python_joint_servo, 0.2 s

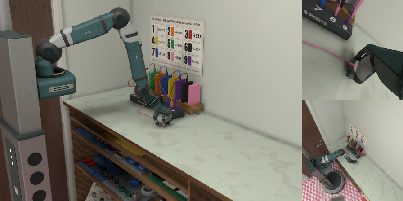R joints 22 62 108 -25 0, 554 -184 0, -2 1 -100, 93 -38 -2, 2, tips 18 35 106, 18 59 108, 6 45 64. Torso joints 741. Base. Camera -550 -1573 732, 56 76 -32, 80 -60 -1
arm.servo_j([0.386, 1.077, 1.883, -0.444, 0.003])
arm.gripper.move(0.002)
arm.move_thumb(0.018, 0.035, 0.106)
arm.move_index(0.018, 0.059, 0.108)
arm.move_middle(0.006, 0.045, 0.064)
torso.move(0.741)
base.move(0.000, 0.000, 0.000)

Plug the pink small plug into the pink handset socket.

arm.servo_j([0.377, 1.027, 1.885, -0.396, 0.003])
arm.gripper.move(0.000)
arm.move_thumb(0.018, 0.042, 0.103)
arm.move_index(0.019, 0.052, 0.104)
arm.move_middle(0.006, 0.045, 0.065)
